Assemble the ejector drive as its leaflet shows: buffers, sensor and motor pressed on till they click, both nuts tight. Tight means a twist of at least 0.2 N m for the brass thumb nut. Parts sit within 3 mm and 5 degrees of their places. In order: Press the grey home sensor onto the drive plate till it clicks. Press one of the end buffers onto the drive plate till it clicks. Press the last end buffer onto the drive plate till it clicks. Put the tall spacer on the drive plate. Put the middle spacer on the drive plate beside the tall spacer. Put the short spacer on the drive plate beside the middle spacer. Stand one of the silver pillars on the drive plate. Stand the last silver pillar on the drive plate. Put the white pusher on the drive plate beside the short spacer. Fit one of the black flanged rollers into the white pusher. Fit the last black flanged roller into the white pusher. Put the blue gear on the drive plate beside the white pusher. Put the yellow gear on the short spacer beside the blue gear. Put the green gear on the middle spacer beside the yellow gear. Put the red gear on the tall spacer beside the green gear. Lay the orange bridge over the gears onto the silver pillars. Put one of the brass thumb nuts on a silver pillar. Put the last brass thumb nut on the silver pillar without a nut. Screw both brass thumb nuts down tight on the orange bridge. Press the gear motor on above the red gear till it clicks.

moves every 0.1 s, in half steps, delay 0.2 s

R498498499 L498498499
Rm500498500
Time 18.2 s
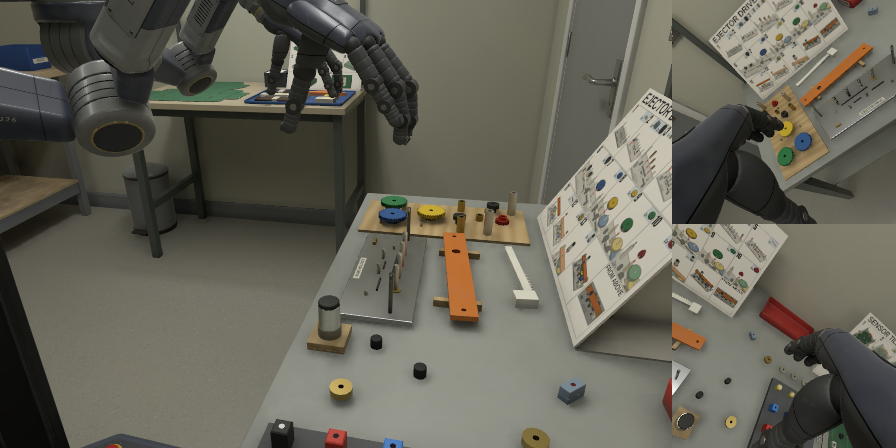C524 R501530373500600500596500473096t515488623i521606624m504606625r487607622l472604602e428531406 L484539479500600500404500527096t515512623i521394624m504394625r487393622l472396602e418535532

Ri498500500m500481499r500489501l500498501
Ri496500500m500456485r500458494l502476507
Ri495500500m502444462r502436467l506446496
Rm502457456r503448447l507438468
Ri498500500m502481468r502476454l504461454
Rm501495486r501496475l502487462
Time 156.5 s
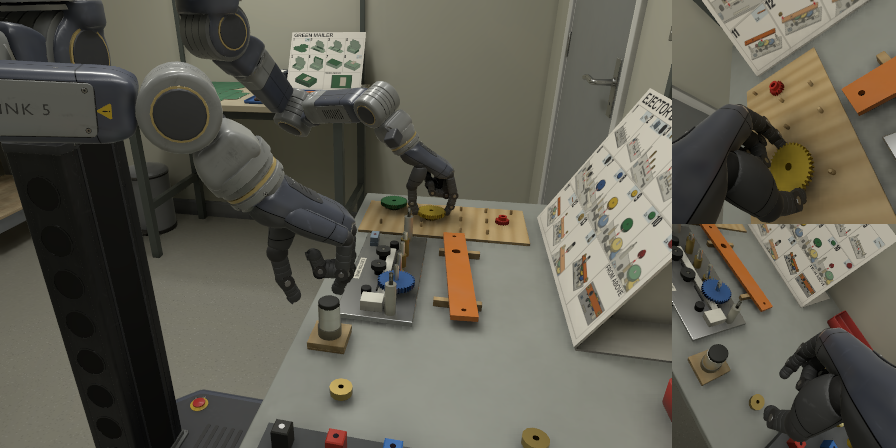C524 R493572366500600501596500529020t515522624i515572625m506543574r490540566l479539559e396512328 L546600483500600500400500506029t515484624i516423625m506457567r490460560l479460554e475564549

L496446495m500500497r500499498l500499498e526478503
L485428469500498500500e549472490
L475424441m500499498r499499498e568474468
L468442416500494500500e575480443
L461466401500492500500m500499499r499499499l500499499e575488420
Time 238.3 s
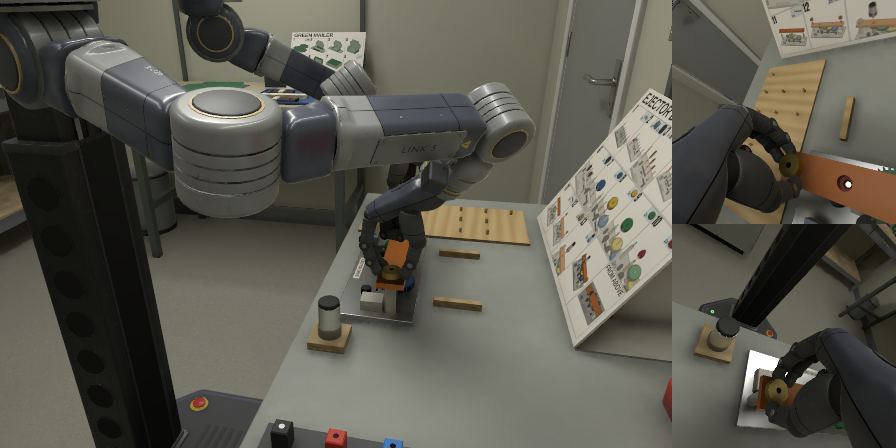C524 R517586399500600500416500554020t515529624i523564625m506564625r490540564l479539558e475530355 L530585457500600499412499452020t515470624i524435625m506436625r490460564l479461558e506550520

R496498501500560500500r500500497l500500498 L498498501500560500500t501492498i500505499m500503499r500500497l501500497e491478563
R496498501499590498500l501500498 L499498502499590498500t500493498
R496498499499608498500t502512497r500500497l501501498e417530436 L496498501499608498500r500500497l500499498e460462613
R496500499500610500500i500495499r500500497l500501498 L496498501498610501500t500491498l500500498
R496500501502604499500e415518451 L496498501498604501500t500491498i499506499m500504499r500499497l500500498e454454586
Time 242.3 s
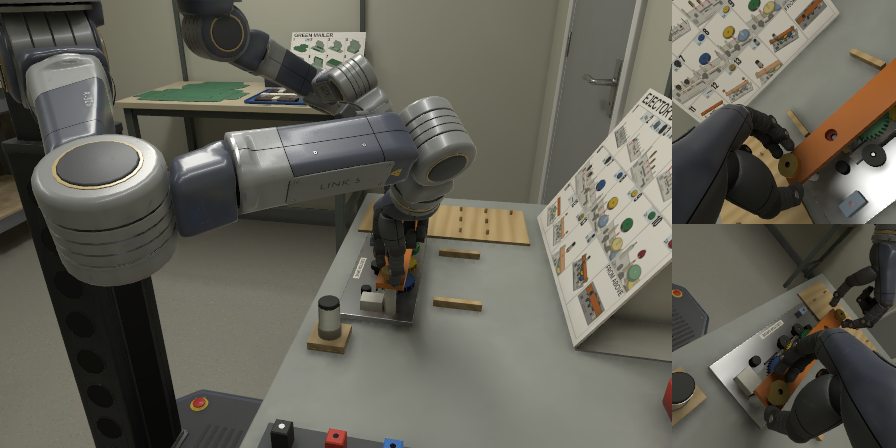C524 R517586399500600500469500595033t515523624i524571625m506571625r490540566l478539559e460535342 L530585457500600498402500520033t515477624i524429626m506429625r490460566l478461559e495553539

R499498502498416501500t500502500i500497500m500496500r500500501l501500500 L494502500504414501500t500497500i500504500m500505500e533510405
R498498501498446501500t500503500i500496500r500500501 L496500499502444501500t501503500i500504500e545456454
R498498499498492501500t500503500i500496500r500500501 L496500501502492501500t502498500i499500500m500502500e541428507
R498498501499540498500t500498500i500496500m500496500 L497500503502540499500t502492498i499502499m500504498r500500498l501500499
R496500501499578498500t500501500i500499500m500499500e448520450 L495500504500578500500t501487497i499503499m500505498r500500497l501500497
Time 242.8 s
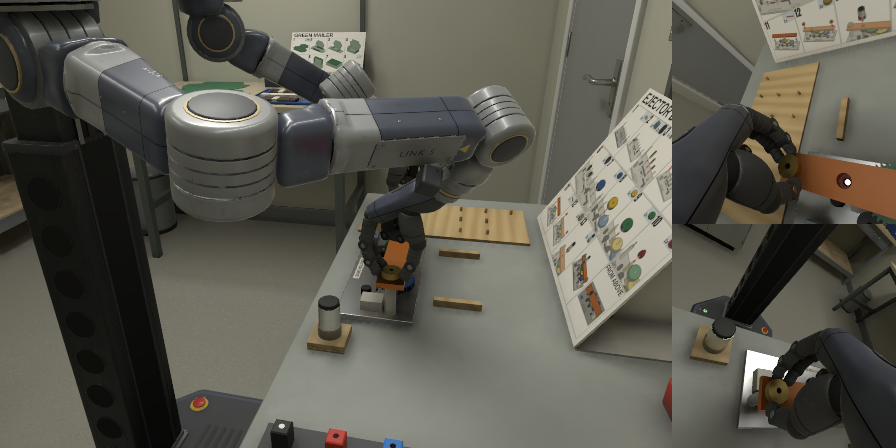C524 R517586399499600500423500564023t515528624i524566625m506565625r490540566l479539559e474530353 L531586457500600499407500464022t515473624i524435625m506436626r490460566l478461559e506549523

R496500499498600501500t501506499i499498499m500498499r500500498l500500499 L497498503500600500500t500490497m500504498
R498500499500608500500t501512497i499496498m500497498r500500497l500500497e414526439 L496498501500608500500t499490497i499506498m500504498r500500497
R498498499499608498500t501512497m500496498 L498498501500608500500t499490497i499508498m500505498r500500497l501499498
R496498501499600498500t502511497i499494499m500495498r500500497e419514457 L496498501498598501500l501499498
R496498501501586498500r500500497l501501498 L496498501498586499500t500491498m500506498r500500497l500500498
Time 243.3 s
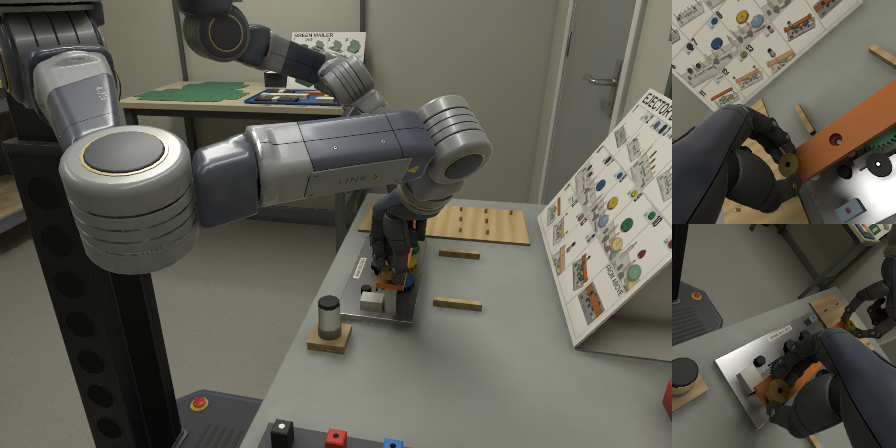C524 R517586399499600499497501600020t514529624i524564625m506564624r490540564l479539557e454537338 L530586457500600501411499546020t515470624i524434625m506436625r490460562l479461556e496540547

R496498501501578498500l501501498 L498498501498580499500l500500498
R496498501502578499500r500500497l501501498e457488479 L499496502498578501500
R496498501500576500500r500500497l500500498e469490486 L499496502498576501500i499507498r500499497l500499498
R496498501500574500500 L498496501498576501500
R495500504500576500500r500501497l500500498e492514502 L498496501498578501500e521514473
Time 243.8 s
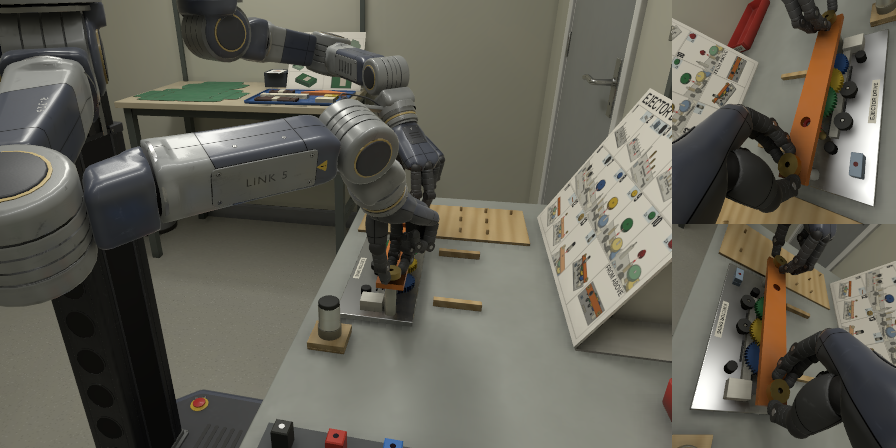C524 R517586399499600500573501568019t514529624i524564625m506563624r490540560l479540554e439536332 L531586457500600501475500597020t515469624i524434625m506435625r490459558l479460553e494531554

R495500504498580501500 L498496501498580501500r500499498l500499499e531508462
R497498503498582499500 L498496501500580500500
R497498503498588499500t504510498r500501499l500501499 L496498501500588500500e546500437
R497498503498598501500 L496498501500600500500t500492498r499498499l500499499
R497500505498608501500 L498496501500608500500t500493498i499506498m500505498e556488403
